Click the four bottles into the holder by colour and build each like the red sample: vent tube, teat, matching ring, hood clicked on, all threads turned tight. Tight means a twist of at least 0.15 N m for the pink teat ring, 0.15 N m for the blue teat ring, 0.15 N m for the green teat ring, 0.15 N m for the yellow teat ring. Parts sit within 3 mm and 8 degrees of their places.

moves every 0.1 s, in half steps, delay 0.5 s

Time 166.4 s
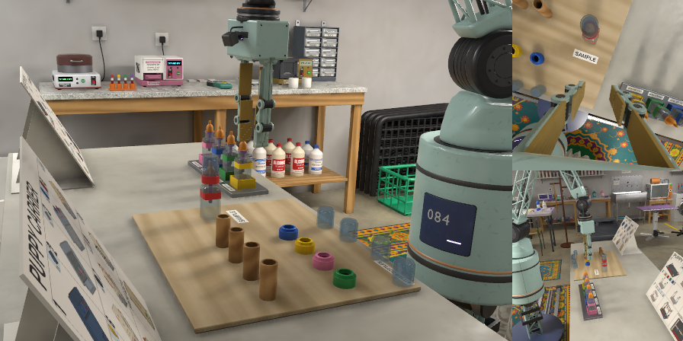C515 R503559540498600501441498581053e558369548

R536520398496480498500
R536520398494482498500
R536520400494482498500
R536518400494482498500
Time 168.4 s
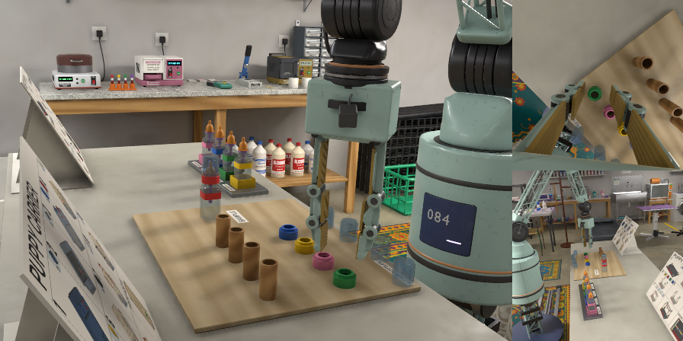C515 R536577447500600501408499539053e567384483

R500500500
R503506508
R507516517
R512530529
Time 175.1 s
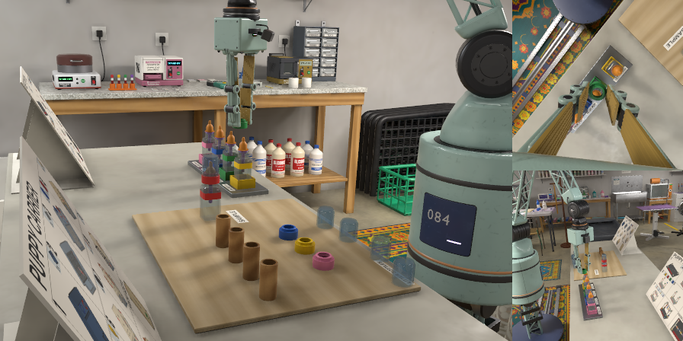C515 R490557600501600500444500417036e552375580

R500528502
R500524500
R500516500
R500512500
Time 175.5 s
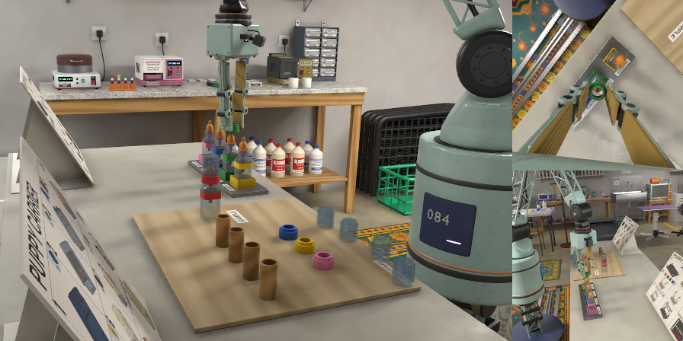C515 R487562602501600499444500417036e547378583

R502508500
hold
R500504500
hold
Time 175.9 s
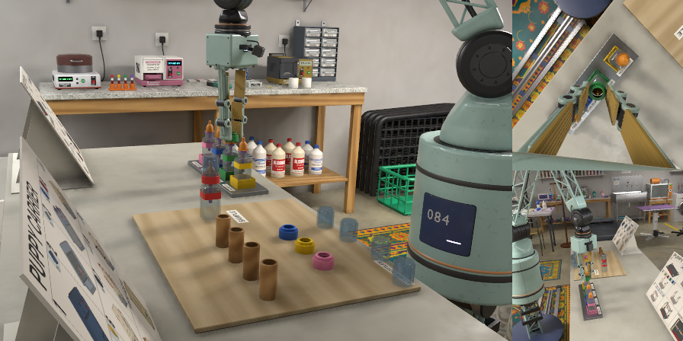C515 R487567602500600500444500417036e543381584

R500506500
R500508500
hold
hold
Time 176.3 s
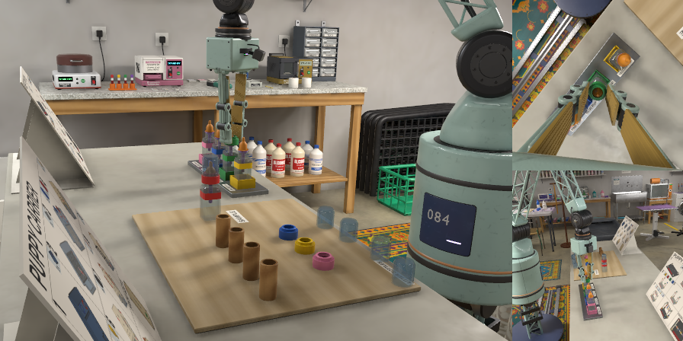C515 R487568602500600500444500417036e542381584

R498506500
hold
hold
R498502498
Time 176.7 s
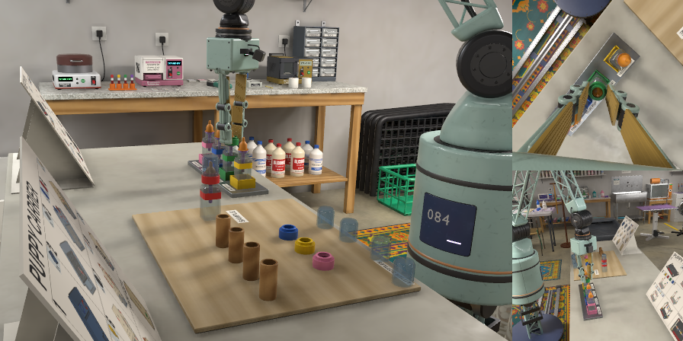C515 R487569602500600500444500417036e542381584

R498498498
hold
hold
R500504500
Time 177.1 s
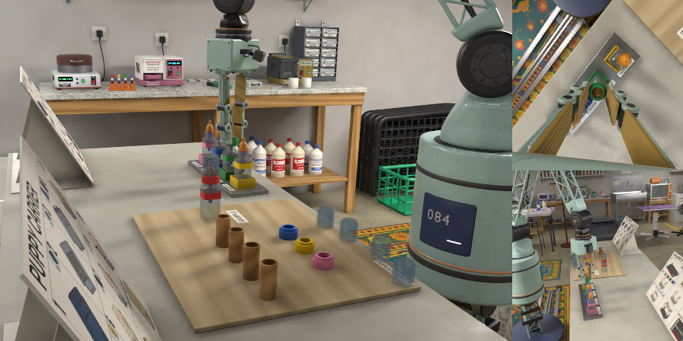C515 R487569602500600500444500417036e542381584

R500506500
hold
R500502500
hold
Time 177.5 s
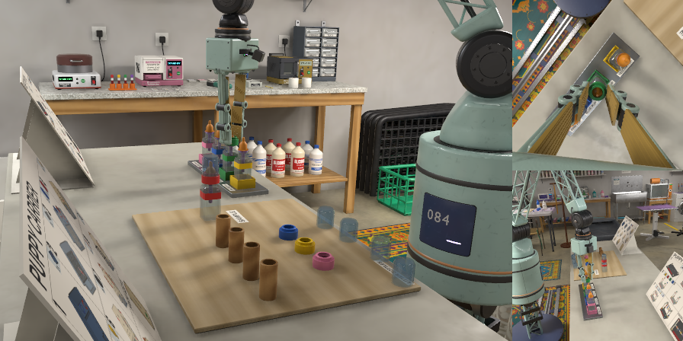C515 R487568602500600500444500417036e542381584

hold
R500504500
R500506500
hold
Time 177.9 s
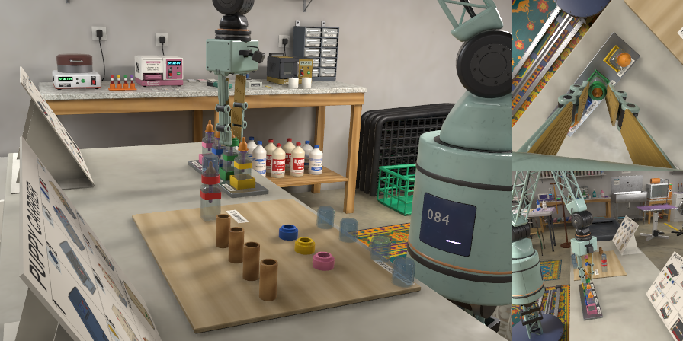C515 R487569602500600500444500417036e541382584

R500508500500504500500
R500508500500534500500
R500508500500564500500
R500506500500580500500
R500506498500582500500
R500506498500582500500
R500506500500582500500
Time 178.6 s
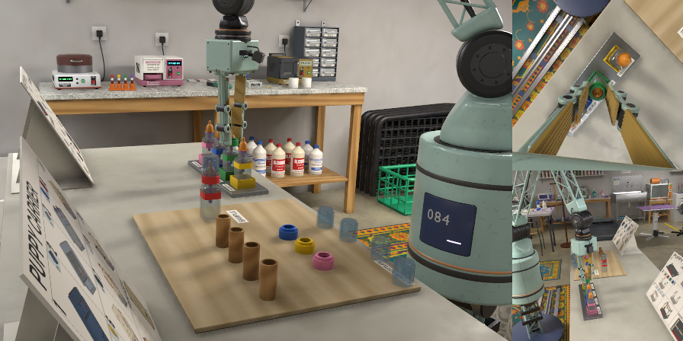C515 R487569602500600500440500420036e541382584

R500506500500584500500
R500506500500582500500
R500506500500582500500
R500506500500582500500
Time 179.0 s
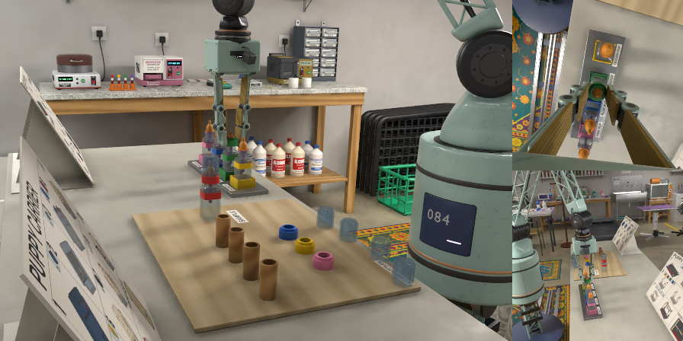C515 R486570602500600500406500466036e541382584

R498506500500582498500
R498506500500582498500
R500506500500584500500
R500506500500582500500
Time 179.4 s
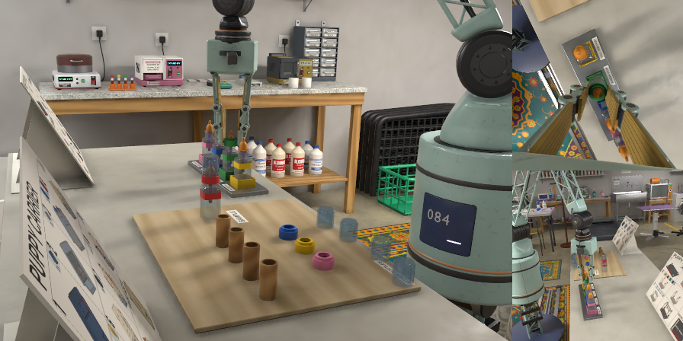C515 R486570602500600500403500526036e541382584

R500506500500582500500
R498506500500582500500
R500506500500582500500
R498506502500584500500
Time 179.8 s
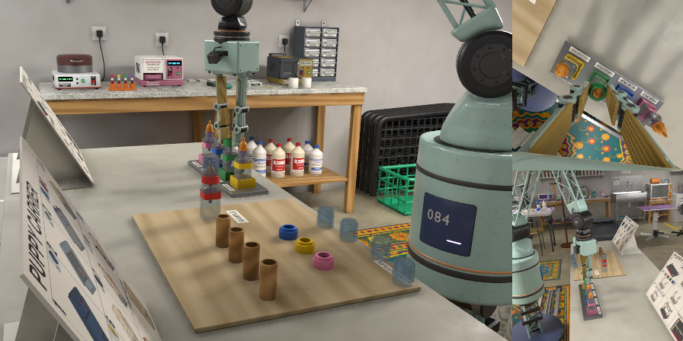C515 R486570602501600500442500582036e540382584

R500506502500582500500
R500506500500582500500
R500506500500582500500
R500506500500582500500
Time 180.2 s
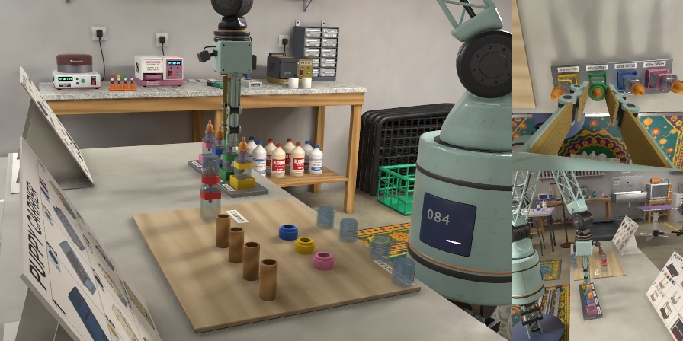C515 R486570602501600500492500600036e540382585

R500504502500582500500
R500506502500584500500
R500506500500582500500
R500504500500582498500
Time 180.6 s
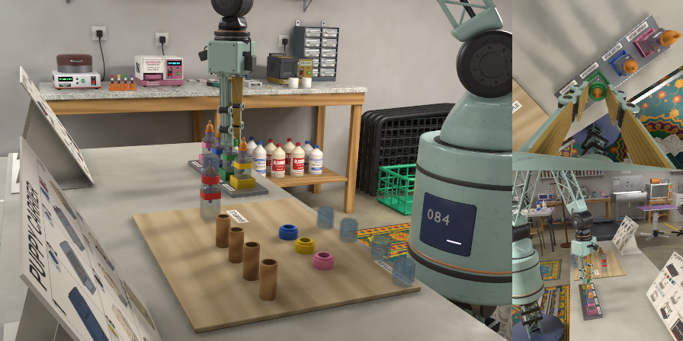C515 R486570602501600500551500586036e540382585

R500504500500582498500
R500506502502582500500
R502504502502582500500
R500504500500582500500
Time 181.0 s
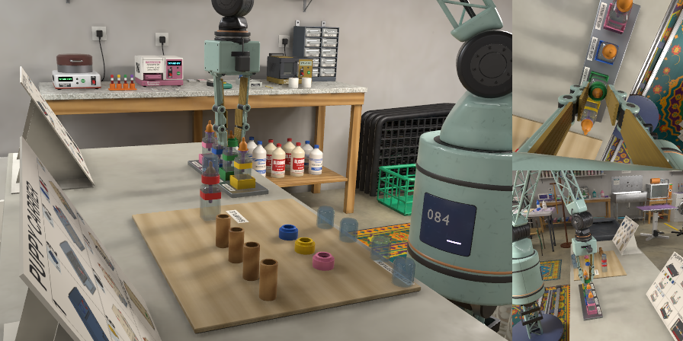C515 R486570603500600499591500541036e540382585

R500504500500582500500
R500504500500582500500
R500504500500584500500
R502504500500582500500
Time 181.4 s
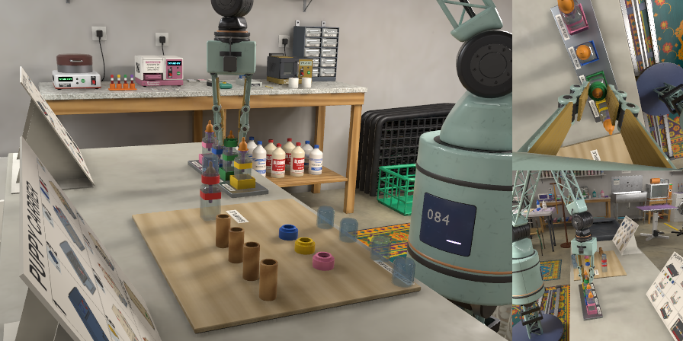C515 R487570603500600500598500481036e540382585

R502504500500582500500
R500504500500582500500
R500504500500582498500
R500504500500572498509
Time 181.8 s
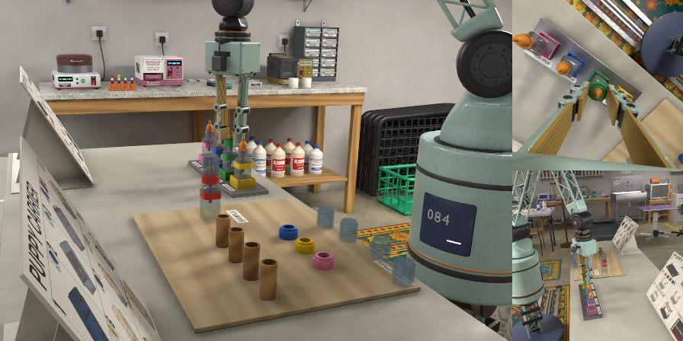C515 R487570603500600499564499423036e540382585

R502504500500542500500
hold
hold
hold
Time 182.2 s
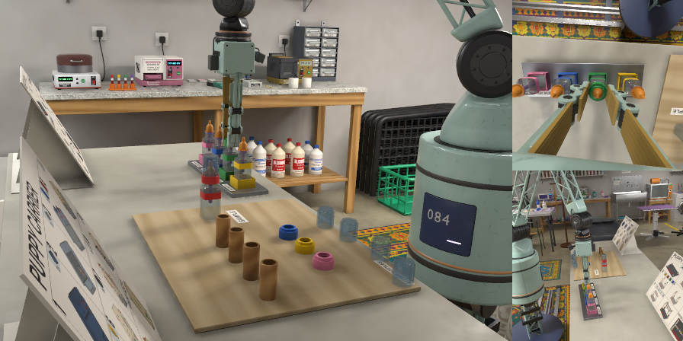C515 R487570602500600499508499400036e540382585

hold
R500500500500490500500
R500500500500460500500
R500500500500432500500
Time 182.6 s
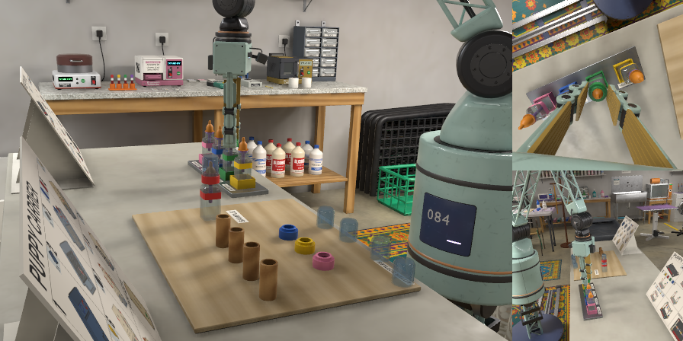C515 R487571602500600499489499401045e540383585

R500500500500420500500
R500500500500418500500
R500500500500418500500
R500500500500418500500
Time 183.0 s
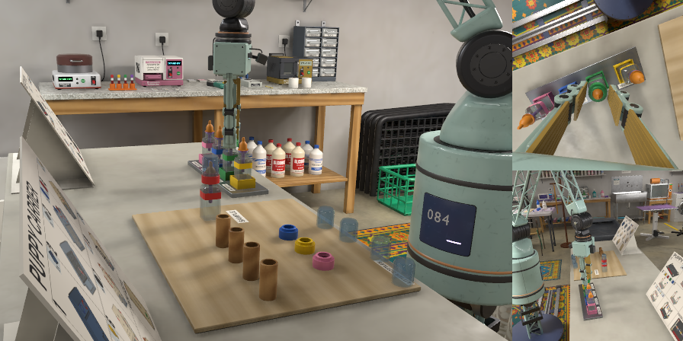C515 R487571602500600499496499400045e540383585

R500500500500418500500
R498500498500418500500
R498500498500420500500
R500500500500420500500
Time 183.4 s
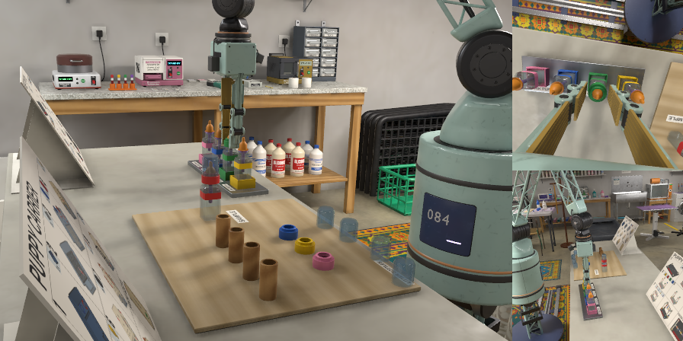C515 R487571602500600500559499419045e540383585

R500500502498418500500
R500500500498418500500
R500500500500418500500
R500500500500420500500
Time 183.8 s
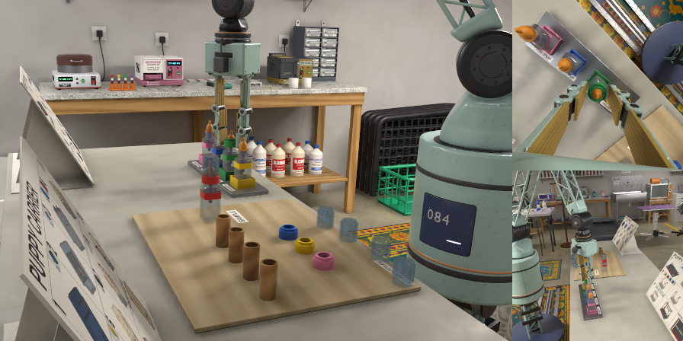C515 R487571602500600500592500461045e540383585

R500500500500418500500
R500500500500418500500
R500500500500420500500
R500500500500420500500
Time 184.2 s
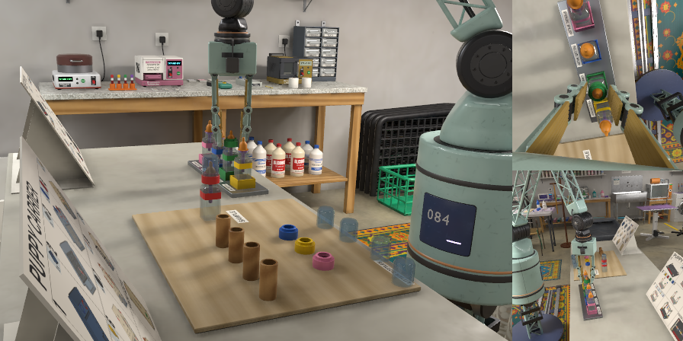C515 R487571602501600499598499522045e540383585

R500500500500418500500
R500498500500418500500
R498500500500418500500
R500500500498418500500
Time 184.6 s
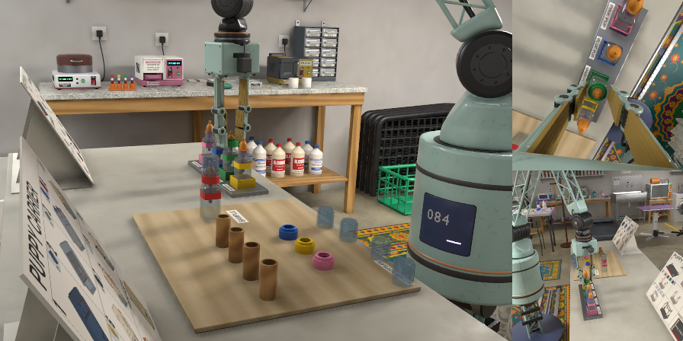C515 R487571602501600500567500574045e540383585

R500500500498420500500
R500500500500420500500
R500500500500420500500
R500500500500418500500
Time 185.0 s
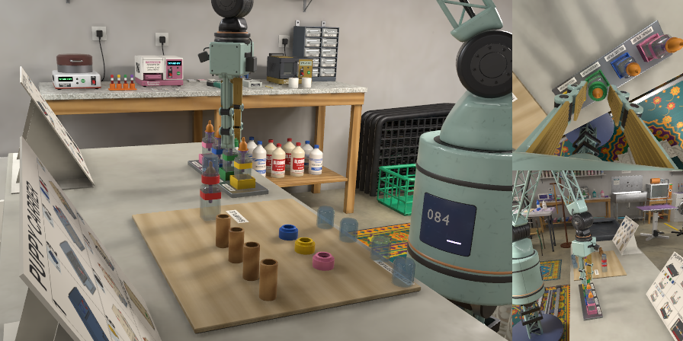C515 R487571602501600500512500599045e540383584

R500500500500418502500
R498500500500418502500
R500500500500418500500
R500500500500418500500
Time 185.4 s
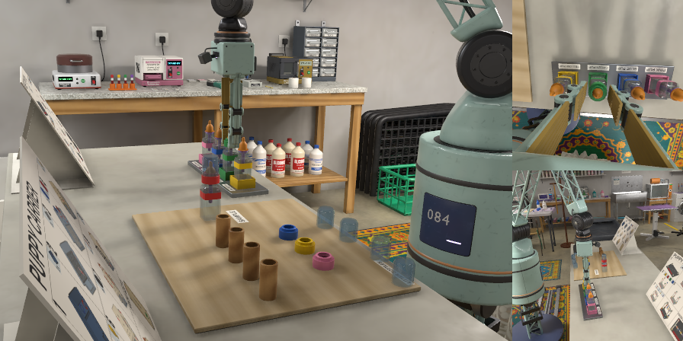C515 R487571602501600500453500588045e540383585

R500500500500420500500
R502498500500420500500
R500500500500418500500
R500500500500418500500
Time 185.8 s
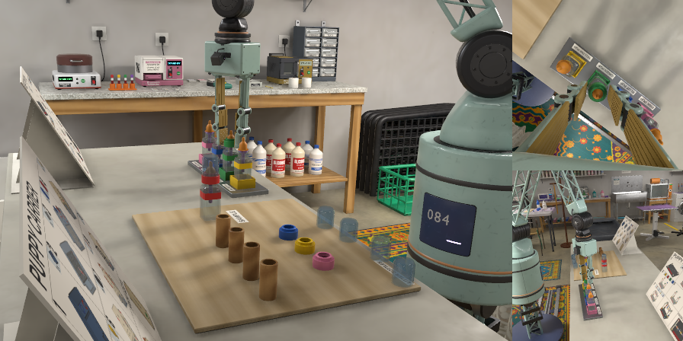C515 R486571602500600500410500545045e540382585

R500500500500420500500
R500500500498420500500
R500500500498418500500
R500500500500434500500
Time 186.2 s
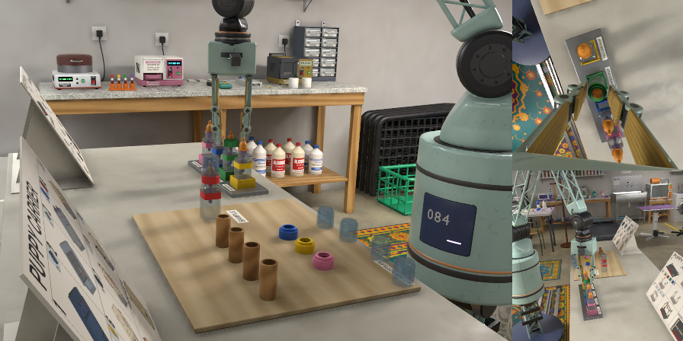C515 R486571602500600500403500477045e540382585

R500500500500466500500
hold
hold
R500500500500502500489
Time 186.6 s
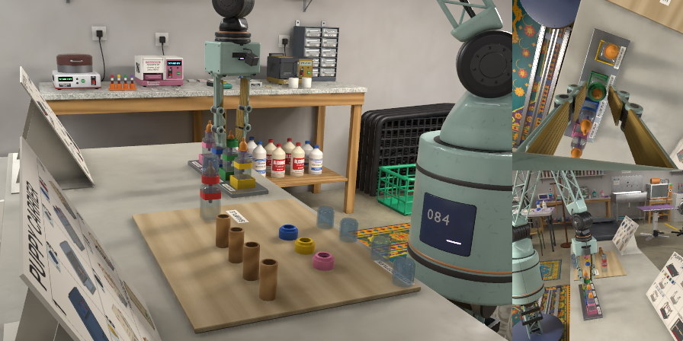C515 R486571602500600499434499425045e540382585

hold
hold
hold
hold
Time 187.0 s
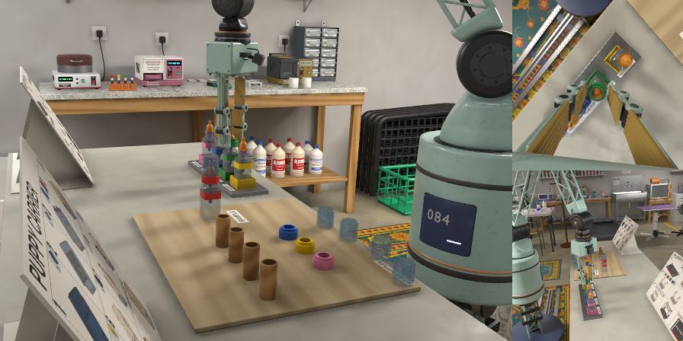C515 R486571602500600499446499416045e540383585

R500500500500500500497
hold
hold
R500500500500534500500
